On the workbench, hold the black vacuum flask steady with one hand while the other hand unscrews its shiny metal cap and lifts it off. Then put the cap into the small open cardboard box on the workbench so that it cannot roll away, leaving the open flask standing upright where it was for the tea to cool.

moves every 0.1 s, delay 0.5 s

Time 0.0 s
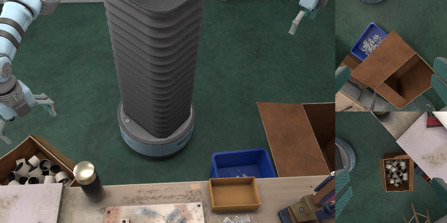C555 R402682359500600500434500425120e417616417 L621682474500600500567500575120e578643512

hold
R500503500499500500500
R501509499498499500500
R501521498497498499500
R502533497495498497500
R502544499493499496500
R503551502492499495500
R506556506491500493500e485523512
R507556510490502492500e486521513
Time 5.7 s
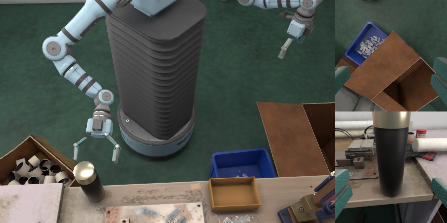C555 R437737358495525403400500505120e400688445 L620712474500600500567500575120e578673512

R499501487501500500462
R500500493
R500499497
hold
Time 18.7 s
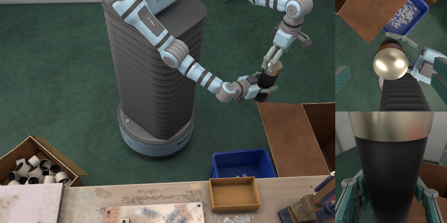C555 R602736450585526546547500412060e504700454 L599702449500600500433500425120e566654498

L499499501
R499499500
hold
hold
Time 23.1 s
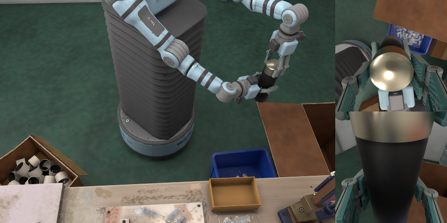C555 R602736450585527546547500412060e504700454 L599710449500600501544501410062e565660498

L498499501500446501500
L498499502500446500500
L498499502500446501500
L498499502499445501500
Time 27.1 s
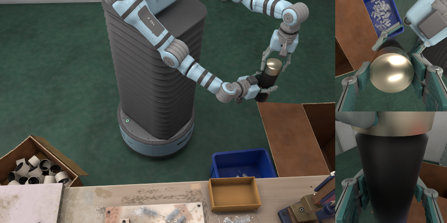C555 R602736450585525546547500412060e504700454 L599710449500600500402500518061e566660498

L499497500
L499494500
L499491501
R499499500 L500488501
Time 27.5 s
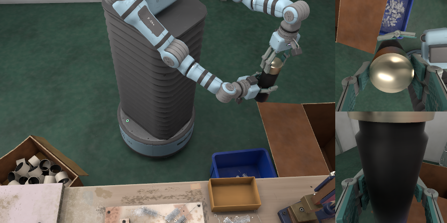C555 R602736450585525546547500412060e504700454 L599708449500600500407500464061e566660498

R497499497500501500500 L500486501
R494499494500503500500 L499487501
R488499488500505500500 L499490500
R481499482500508500500 L499493500
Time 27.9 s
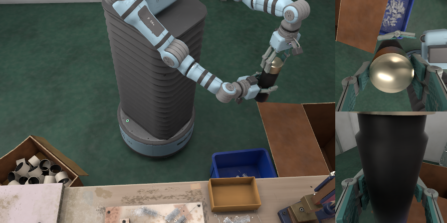C555 R602736450585525546547500412060e504700454 L599707449500600500407500463061e566659498

R472499477500511500500
R466498474500513499500
R461498471500514499500
R460498470500515499500
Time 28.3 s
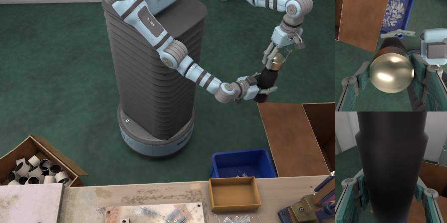C555 R601736449586526544545500411060e503702454 L599702449500600500407500464061e566655498

R459498469500516499500
R459498469500515499500
R459498469500515499500
R460498470500516500500
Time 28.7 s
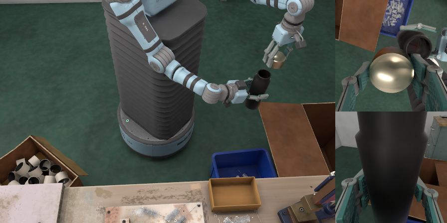C555 R589736439592527530531500405060e489714459 L599700449500600500407500464061e566653498

R459498470500516500500
R458498469500516500500
R457498470500516500500
R457499470499516500500
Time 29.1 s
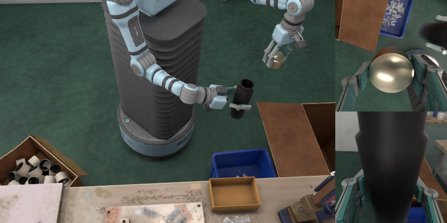C555 R571735425596527508508500400060e471722461 L599700449500600500407500464061e566653498

R457499470499517500500
R456499471500517500500
R457499472499517500500
R457498473499517500500
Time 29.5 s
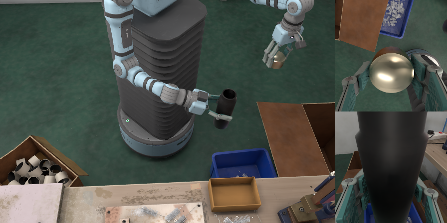C555 R553735412595528486485501401060e453724460 L599700449500600500407500464061e566653498

R460498476499515500500
R462497478499513500500
R464498480499513500500
R467498482499513500500
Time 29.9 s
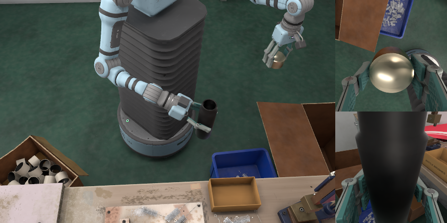C555 R534735399589529464463501407060e436720458 L599700449500600500407500464061e566653498

R466499482499513500500
R463500481499513501500 L500499501
R461499480499514501500
R457498478499515500500
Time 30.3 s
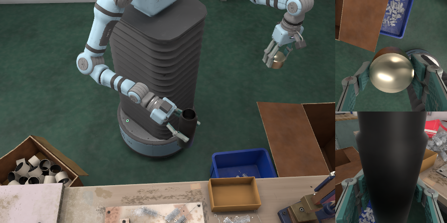C555 R516734389579529446444501417060e421713454 L599700449500600500407500464061e566653498

R454497477499516500500
R453497477499517500500
R453497478498517500500
R452496478498517500500
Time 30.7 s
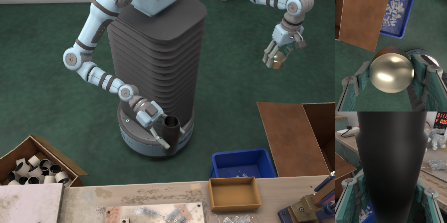C555 R500734381568529433430500429060e411705451 L599700449500600500407500464061e566653498

R451496478499517501500
R451497478499516501500
R453497477499516501500
R457497476498516501500
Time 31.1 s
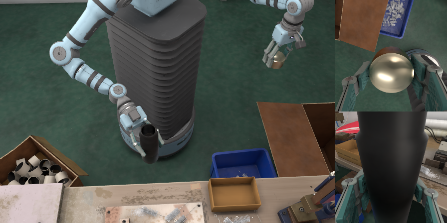C555 R481734371552529420416501446060e404694446 L599700449500600500407500464061e566653498

R461496475498515501500
R466496473499514501500
R472497471499514501500
R477499472499513501500
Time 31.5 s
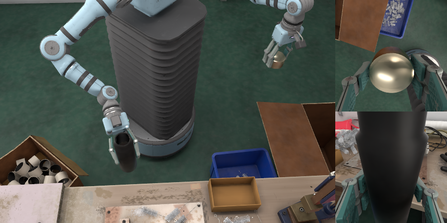C555 R461733362532529410406500466060e400683441 L599700449500600500407500464061e566653498

R482501476500510500500
R486502480500508500500
R490503486500506500500
R493506491500504500500
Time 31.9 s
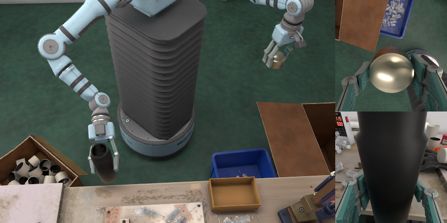C555 R445732351513528405401500487060e401681438 L599700449500600500407500464061e566653498

R496508496
R498509500
R499508501
R500506502
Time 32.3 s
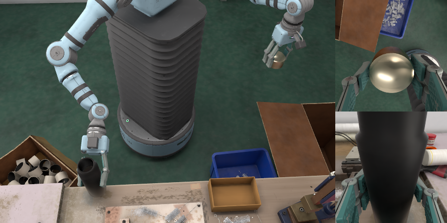C555 R437734339498527404400500502060e406689438 L599700448500600500407500464061e566653498

R500503502
R500500501
hold
hold
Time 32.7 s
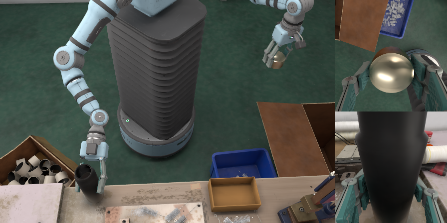C555 R435738337495527404400500505060e411695439 L599700449500600500407500464061e566653498

hold
hold
R500499501
hold
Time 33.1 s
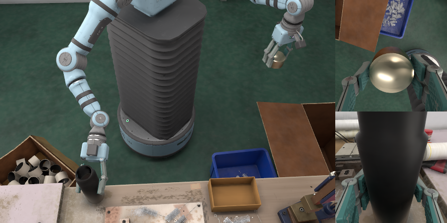C555 R435739337495527404400500505060e412697439 L599700449500600500407500464061e566653498

hold
hold
R500500500500500500536
hold
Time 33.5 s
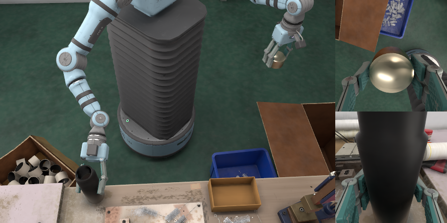C555 R435739337495527404400500505060e412697439 L599700449500600500407500464061e566653498

hold
hold
hold
hold
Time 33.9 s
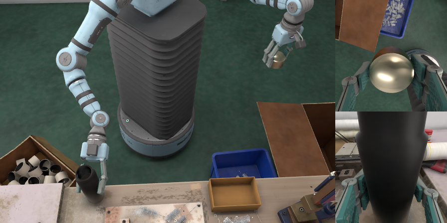C555 R435739337495527404400500505060e412697439 L599700449500600500407500464061e566653498

hold
hold
hold
hold
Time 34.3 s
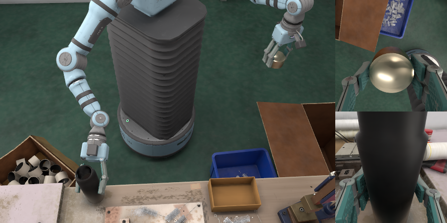C555 R435740337495527404400500505071e412697439 L599700449500600500407500464061e566653498

R500499504
R500498510500500500504 L499500499
R501497518 L497502495497502502500
R502495525500500500506 L493504490493505504500
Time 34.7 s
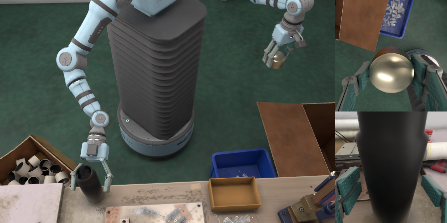C555 R435740337495527404400500505096e412697439 L599700449500600500407500464061e566653498

R505494531500500499500 L488507483489508507500
R509495534501500497500 L484509477485510509500
R519497532504500492500 L480508473481512511500
R531499528507500487500 L477507471478513511500
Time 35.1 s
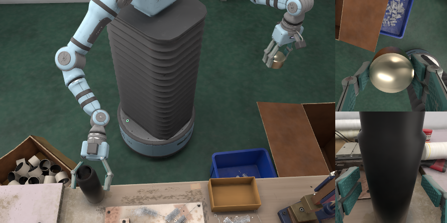C555 R435739339495527404400500505098e410696440 L599700449500600500407500464061e566652498

R544500525509500482500 L475505473477513512500
R554499523511498479500 L473503475477513512500
R558496522513496478500 L473501479477512512500
R559493523513494478500 L473500482476511513500
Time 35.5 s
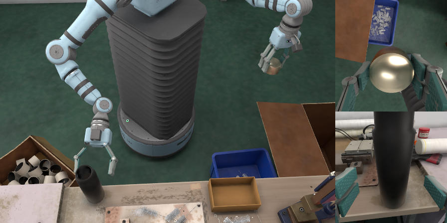C555 R437737352495528404400502505104e403689442 L594703442490599486404487475061e566658498

R560490525513493479500 L472498486476511513500
R558487526513492480500 L473497490476509514500
R557484528514490480500 L474497493476508515500
R557482529514489480500 L475497496476506516500
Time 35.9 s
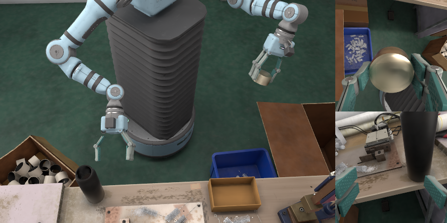C555 R455737363504541409404525507103e404692444 L583705430469586460406467502061e566669500

R555482529514488481500 L478498500477504516500
R555481530515487482497 L481497503477502517500
R554480530516487483500 L487497505481500516500
R554479531518486482500 L492498506484498514500
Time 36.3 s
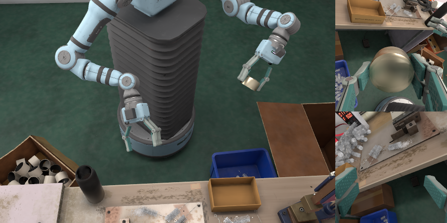C555 R480733374525553419415552507104e410699444 L571705423447561441415455529061e564681503

R552478530519484483500 L496499505489498510500
R549478528519484483500 L498500503493498507500
R547476526520484483500
R544474525520484484500 L500500501
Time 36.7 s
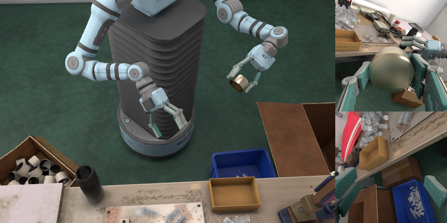C555 R503725386552557436430571508102e418705443 L561703422433525430429451551061e561693509

R538473522518485485497
R530475517515487487500
R520480512511490490500
R512486508507494493500
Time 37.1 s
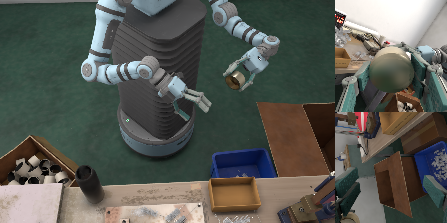C555 R526716399576555465447583517101e432711440 L559703424433501425435450557061e558700513

R506493504
R502497501501499499500
hold
hold
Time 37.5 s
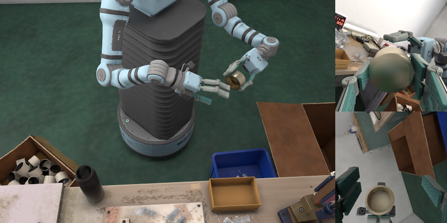C555 R542706408590544496459586530097e446712437 L559703425434500425435450557061e558700513

R503500504
R506500508500500500497
R511499513
R515499517500499500493
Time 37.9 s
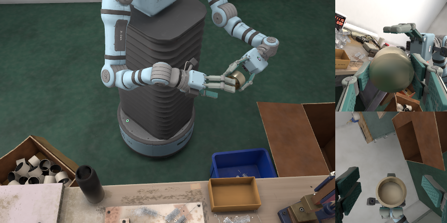C555 R546702410592539503463587533098e449712436 L559703425434500425435450557061e558700513

R516500519
R514499517500500500489
R511499513
R507500509
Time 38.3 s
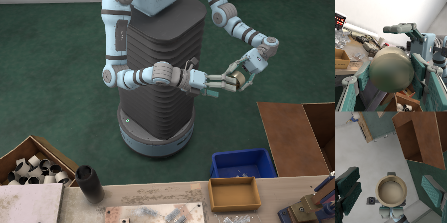C555 R547703412592538503463587533097e451713437 L559703424434500425435450557061e558700513

R503500505
hold
hold
R500500500501500500482
